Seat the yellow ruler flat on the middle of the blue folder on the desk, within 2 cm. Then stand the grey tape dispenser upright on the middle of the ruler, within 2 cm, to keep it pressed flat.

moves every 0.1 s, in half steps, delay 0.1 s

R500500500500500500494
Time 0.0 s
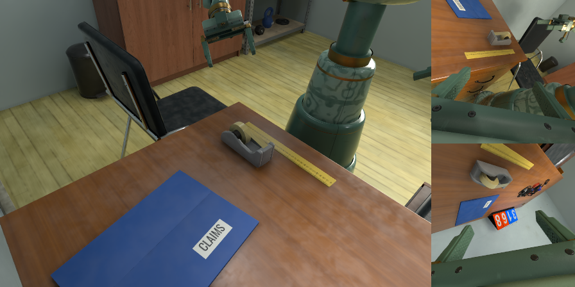C542 R516589440522550416595470507110e485493496 L622588397414548516498465594110e694529448

R505498496502506495500
R510494489508514488494
R519490479515524478500
R526486469518532470495
R530484463522538464500
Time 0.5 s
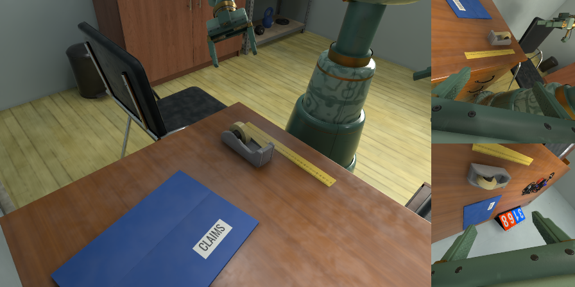C542 R519588437517553417591459492093e485492497 L622588397414548516498465594110e694529448

R534484463524542459494
R537482460526546458500
R537482460527546456494
R538482462527544456500
R538482462527546458495
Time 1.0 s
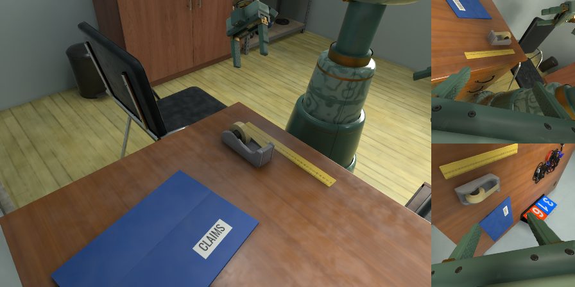C542 R528584427508567426559437449081e486493498 L622588397414548516498465594110e694529448

R540484461527546458500e501520473
R541484463527546458494e502524469
R541482463527546458500e506526469
R541482465527546458494e510530472
R541482465527546456500
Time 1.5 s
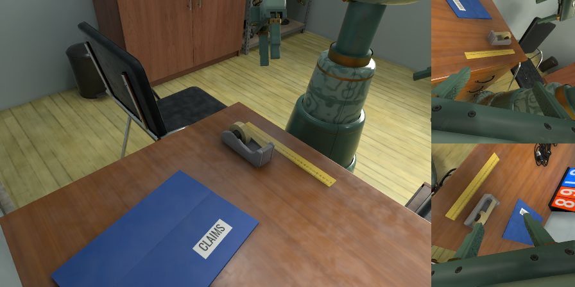C542 R538579417508580441507441420064e487499492 L622588397414548516498465594110e694529448

R542482462527546456500
R542480462527546456500
R544482461527546458500
R544480461527546458500
R544480461525546457497
